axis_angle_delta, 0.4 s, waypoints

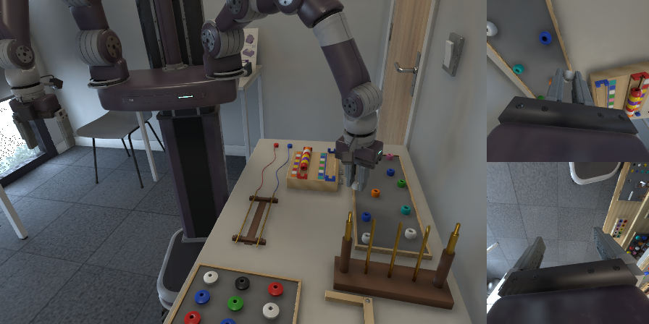R 316 -266 204, 0 0 -100, 0 100 0, 94. L 379 521 71, -9 8 -99, -66 -75 0, 21. Base. Camera 1039 290 519, -87 -6 -49, -3 100 -8

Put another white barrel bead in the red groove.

right position: 0.0 0.0 0.0; rotation: 0.45 -0.89 0.01 0.1
left position: -6.8 -6.7 2.5; rotation: -0.51 -0.73 0.46 28.8; gripper: 1.8
base: 0.0 0.0 0.0
